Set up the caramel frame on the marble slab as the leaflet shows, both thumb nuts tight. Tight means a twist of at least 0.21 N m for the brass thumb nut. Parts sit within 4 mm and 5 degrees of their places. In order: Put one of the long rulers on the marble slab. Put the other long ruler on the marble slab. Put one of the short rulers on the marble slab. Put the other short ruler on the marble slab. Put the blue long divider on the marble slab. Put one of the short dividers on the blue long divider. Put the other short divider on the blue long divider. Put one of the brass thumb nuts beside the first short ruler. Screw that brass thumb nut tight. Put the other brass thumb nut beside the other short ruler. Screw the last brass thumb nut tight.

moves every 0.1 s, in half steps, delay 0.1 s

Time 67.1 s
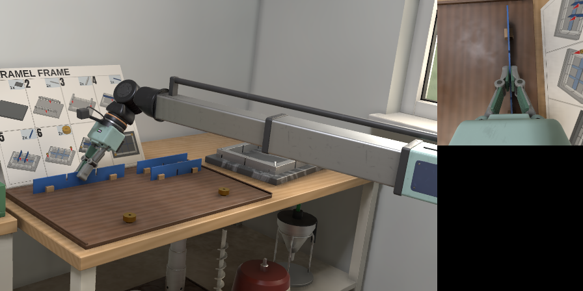C515 R423621604457580458430500571002e468576615

R500422500
R500388500
R500386500
R500418500
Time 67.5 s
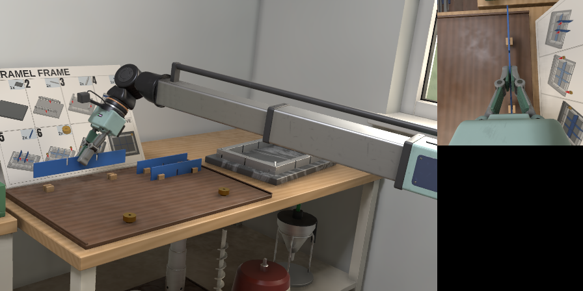C515 R423607604457580458430500571002e468563615

R500456500
hold
hold
hold
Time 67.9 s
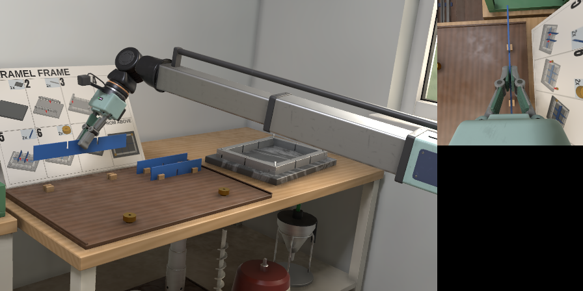C515 R423601604457580458430500571002e468558615

hold
B500496500
B500484500
B500468500
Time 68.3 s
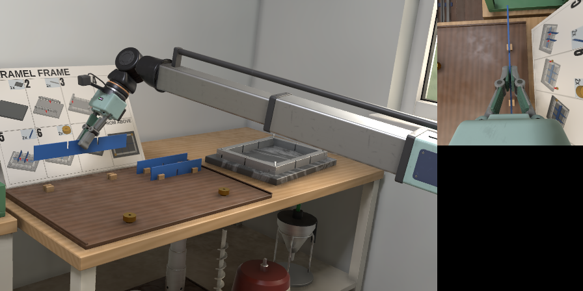C515 R424601606457580458430500571002e470558616

B500454500
B500449500
B500452500
B500463500
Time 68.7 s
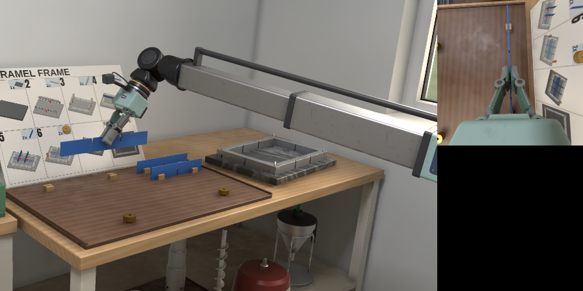C515 R439601620457580458430500571002e484558631

B500480501
hold
hold
hold
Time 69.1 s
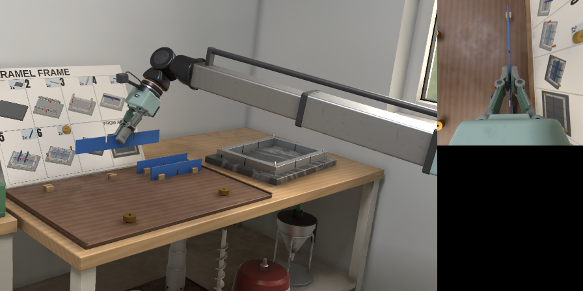C515 R442601623457580458430500571002e487558634

hold
hold
R507500505
R541496527
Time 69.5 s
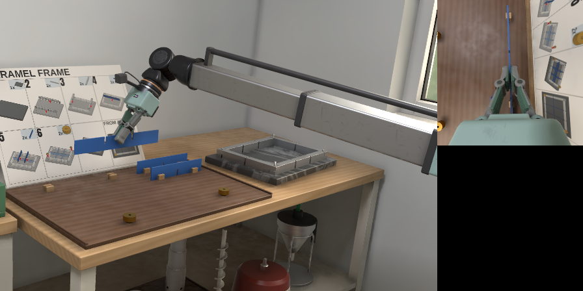C515 R442601623457580458430500571002e487558634

R582490554500498500500
R614486574500496500500
R625486582
R627486582500496498500
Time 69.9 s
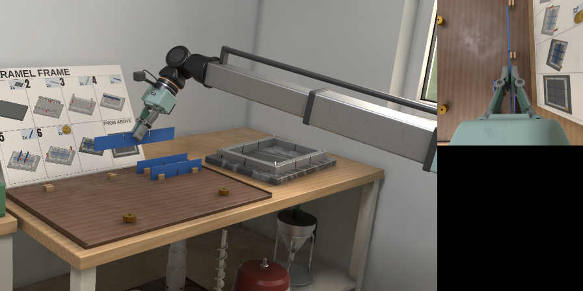C515 R457600634458580457429500570002e501557643

R627486584500496498500
R629488584500496498500
R627490584
R627494584502496498500
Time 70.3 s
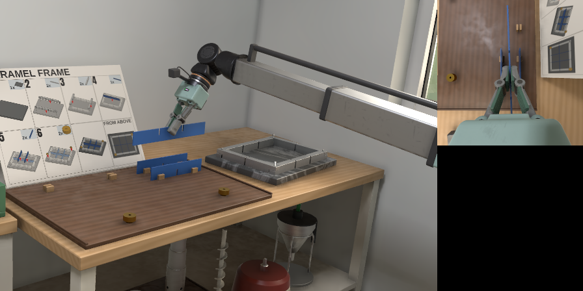C515 R476598646459580457428500569002e515555652

R627496584502496498500
R629500584
R629502584500496500500
R629504584500496500500
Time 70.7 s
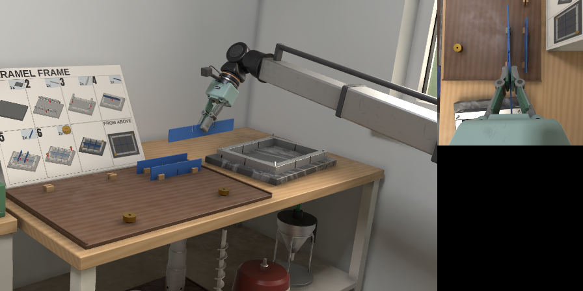C515 R497597660460581457426500568002e534554665

R627508584500494498500
R627512584
R627514584500496498500
R627516584500496500500
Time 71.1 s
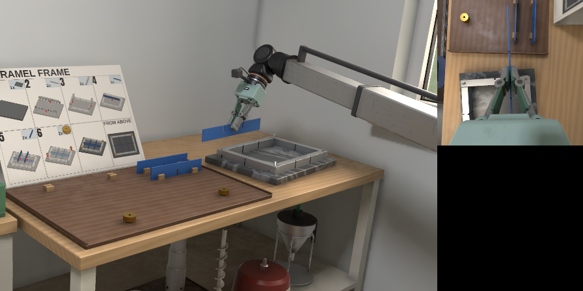C515 R518598674461581456424500566002e553555678

R627516582500496500500
R625520582500496498500
R618528577
R592546559
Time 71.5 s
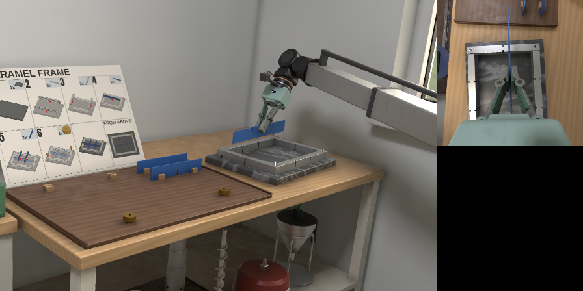C515 R542602689463581455423500564002e575558694

R560560539502498500500
R530550520
hold
hold
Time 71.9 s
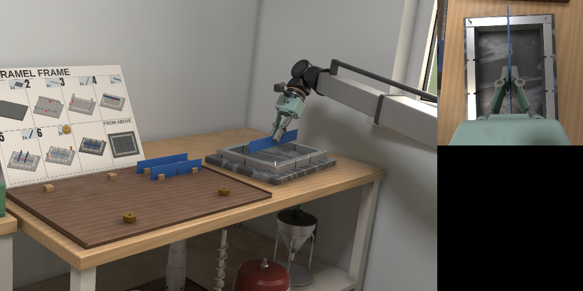C515 R549610695463581455422500563002e582565698

hold
hold
hold
hold
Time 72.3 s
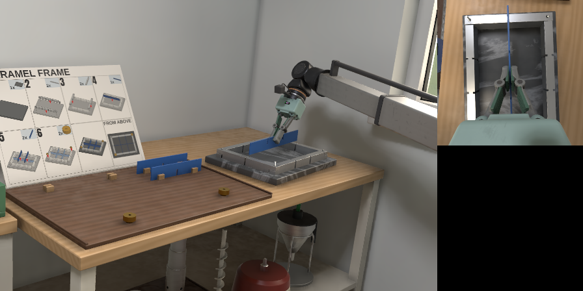C515 R549610695463581455422500563002e582566698

hold
R502502498
R504504497
R504506497500500498500
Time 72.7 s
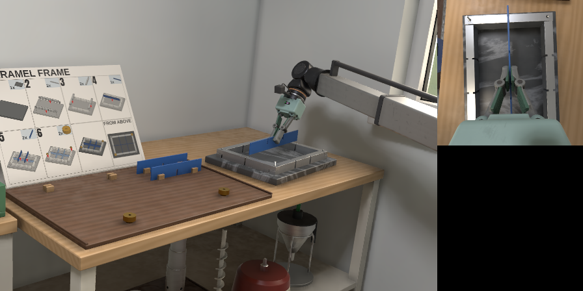C515 R550610694463581455422500563002e582566698

R502508498
R500508500
hold
R498504504
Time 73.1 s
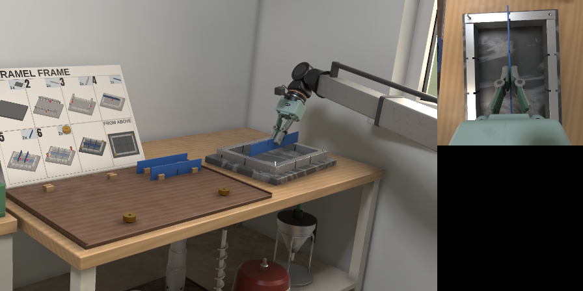C515 R550611694463581455422500563002e582567698

R496504503500500498500
R493504505
R493502505
R493502505
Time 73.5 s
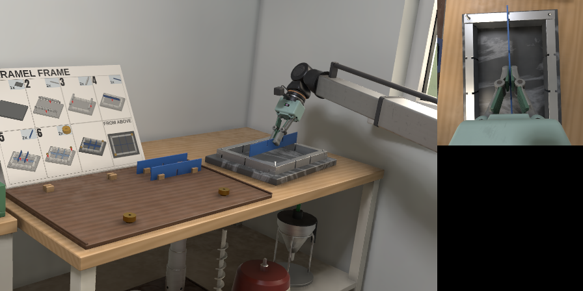C515 R549612695464581454422501563002e581567699

R496502502
R500502500
R502504496500502500500
R505504493
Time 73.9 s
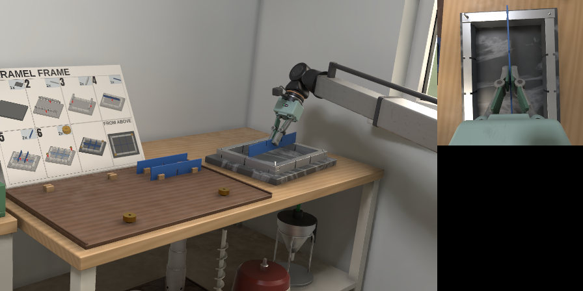C515 R549612695464582455422501563002e581567698

R505504491500502502500
R503504492498502502500
R500504496498500502500
R498502500498498502500
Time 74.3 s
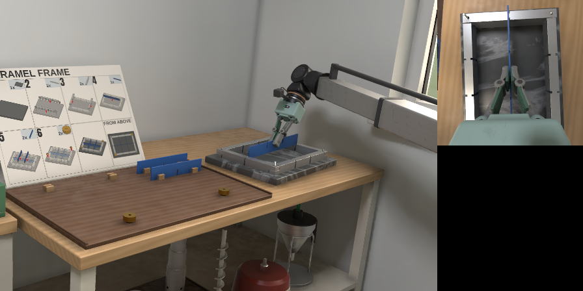C515 R549613694463581455423500564002e582568697

R496502502498496502500
R496502502498496504500
R496502502498496502500
hold
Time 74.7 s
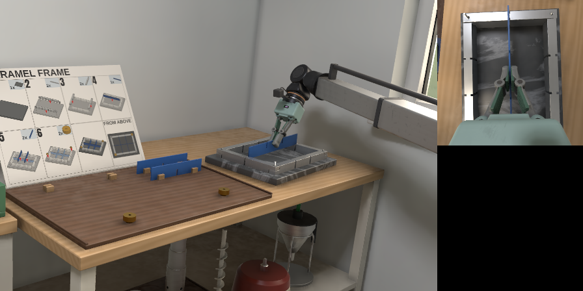C515 R549613694463581454422500563002e581568698

R500502500498500502500
R502506500
R504510500500502502500
R504512500
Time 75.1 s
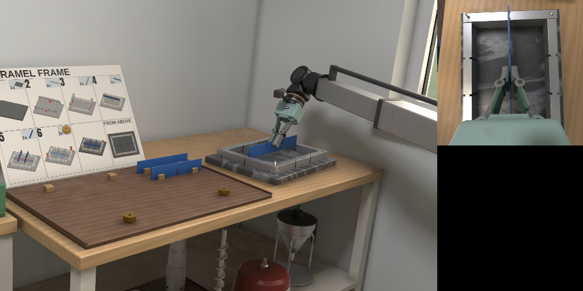C515 R549614694463580453422501562002e582569699

R504514500
R502514500
R502516500
R502516500
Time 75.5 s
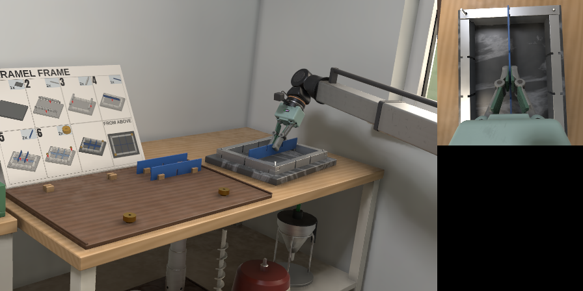C515 R549616694462580454422500563002e582572698

R502516500
R502512500
hold
R500504498500500500500
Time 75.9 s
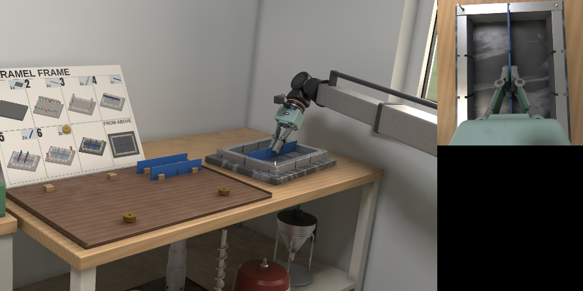C515 R550618694462580453422500563002e583573699

hold
hold
R500500500
hold
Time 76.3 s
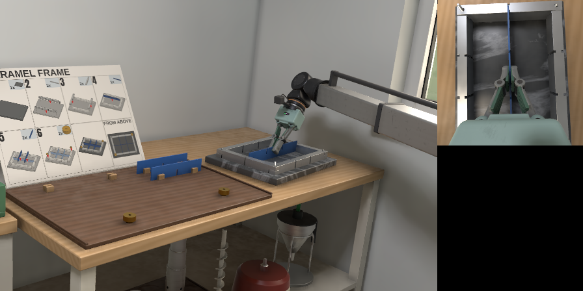C515 R550618694462580453422500563002e583574699

hold
hold
R500500500500500500511
hold
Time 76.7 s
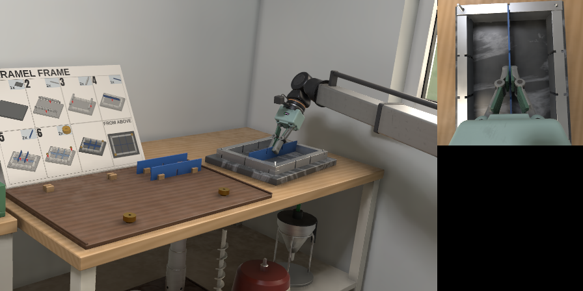C515 R550618694462580453422500563003e583574699

hold
hold
hold
hold
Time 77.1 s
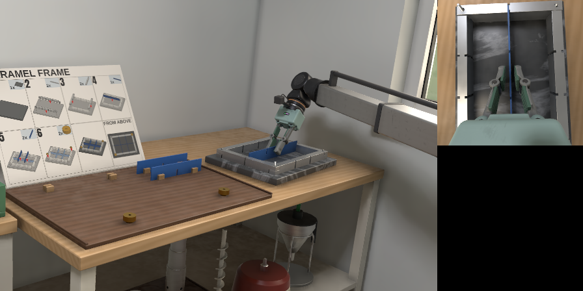C515 R550618694462580453422500563017e583574699

R498466500
R493434493500500500504
R469418474500502500500
R441426453
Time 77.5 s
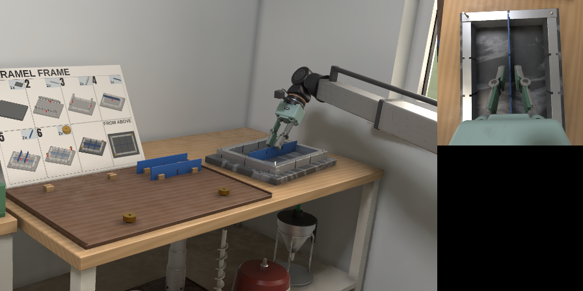C515 R549612694462580453422500563021e582570699

R410448431500504498500
R391466416500504498500
R380480407502506498500
R378490405
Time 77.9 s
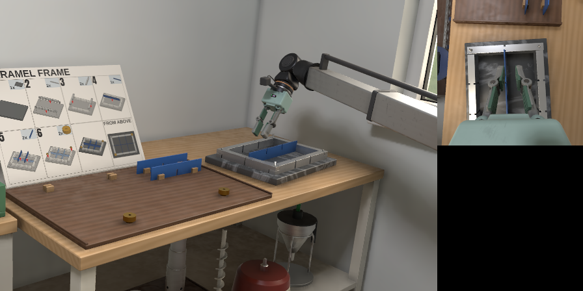C515 R535603683462580454424501565021e572560689

R376496405502506500500
R376498407500506500500
R376504407500506500500
R376510407500506498500
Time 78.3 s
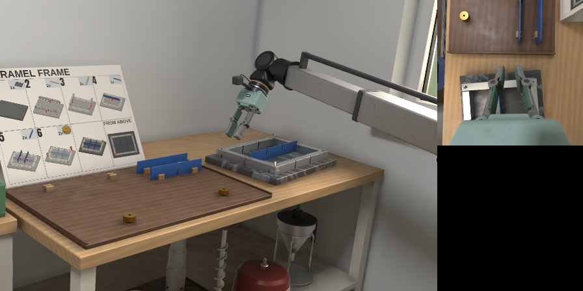C515 R511603665461581457426500567021e550559670

R378516405
R378520405502506498500
R378522405
R386522412502506500500
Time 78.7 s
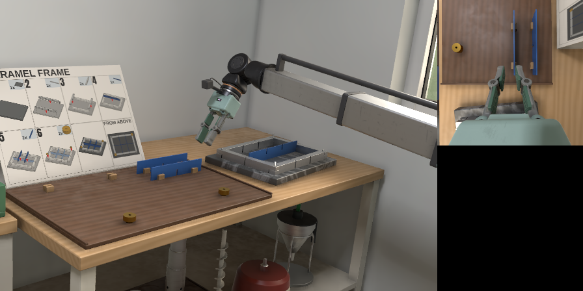C515 R494605651461582458428501569021e536560659

R417516436
hold
hold
hold
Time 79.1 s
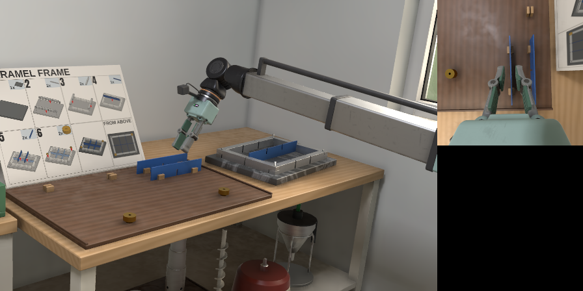C515 R481608641460582460429500571021e523563648

hold
hold
hold
hold
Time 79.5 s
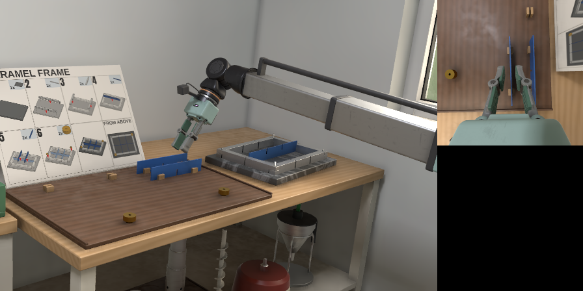C515 R481608641460582459429500571021e523563647

hold
hold
hold
hold
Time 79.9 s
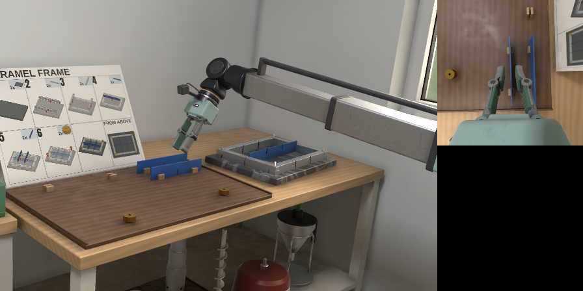C515 R481608641460582459429500571021e523563647

R507518507
R514538514
R520556520
R520560520
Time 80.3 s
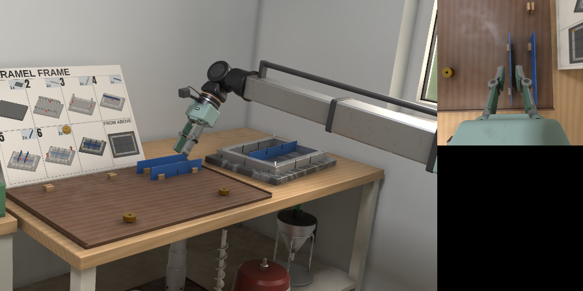C515 R483612643460582459429500571021e524567649

R514556516
R509548509
R503532504
hold
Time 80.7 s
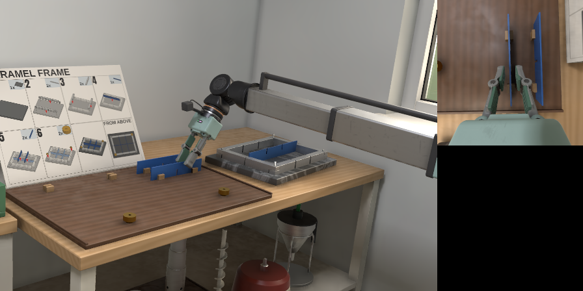C515 R484621645460582459429500571021e526575651

hold
R502500500500500500479
hold
hold
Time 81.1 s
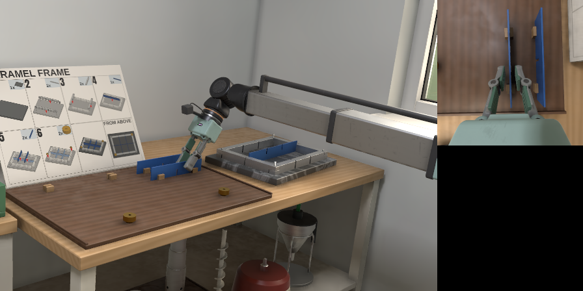C515 R485621645460582459429500571013e526575651

hold
hold
hold
R500462500
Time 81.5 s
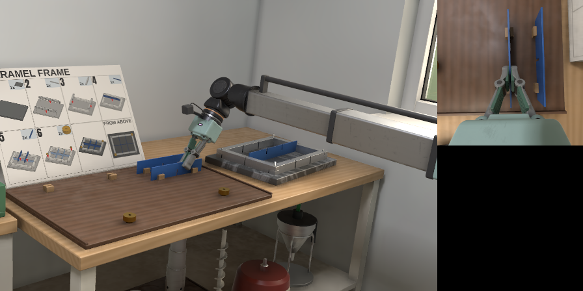C515 R485621645460582459429500571002e526575651

R502426502500502500500
R515398510500510500500
R534398520500522500500
R568418538500544500500
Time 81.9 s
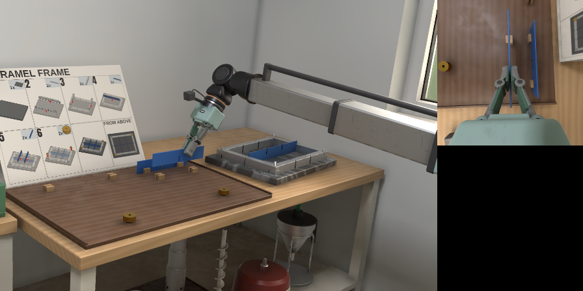C515 R486610646459582461431500573002e527567651

R598442554500564500500
R619466567500580498500
R628480574500586498500
R630490576500586498500
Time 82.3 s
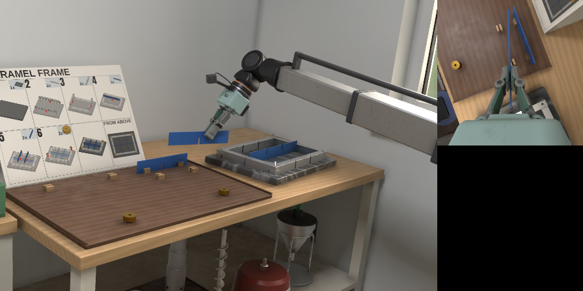C515 R502600655448582478462501592002e545557650

R630496574502586498500
R630502576502586498500
R632506574500588498500
R632512574500588498500
